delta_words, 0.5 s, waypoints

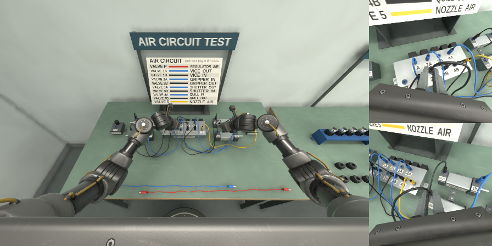R 217 643 494, -34 77 54, 84 0 54, 12. L -47 651 517, 32 77 55, 87 0 -50, 12. Base. Head 0 52. Camera 775, 0 78 62, 100 0 0

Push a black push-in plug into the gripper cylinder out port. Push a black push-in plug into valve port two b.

R right 1 down 34 near 1 tipaway 0 close 12 L left 8 down 37 tipaway 0 close 11
